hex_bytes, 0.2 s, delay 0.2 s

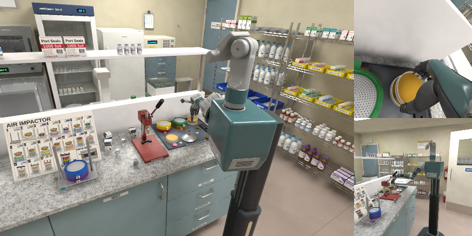R 158 734 1493, 0 100 -1, 6 1 100, 79, tips 15 0 125, 21 93 126, 3 95 125, -13 90 121, -28 90 109. Base. Camera 789, 2 45 89, 100 -5 0

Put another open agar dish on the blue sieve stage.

8337657538058027C753D800800800800800800800800800800800800800800800800800800
